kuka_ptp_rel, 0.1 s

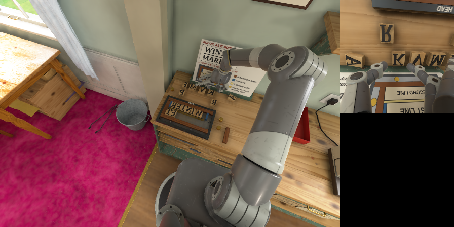R joints 9 58 29 80 -45 52 -73, 720 122 87, 8 6 -100, 2 100 6, 50, tips 0 -38 176, 30 124 157, 0 36 178, -30 120 161. Torso joints 885. Base. Camera 3 179 877, 46 17 -87, 35 -94 0

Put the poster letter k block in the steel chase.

PTP_REL {A1 0.14, A2 0.08, A3 0.00, A4 -0.06, A5 0.02, A6 -0.02, A7 -0.16}
GRIP(51.1)
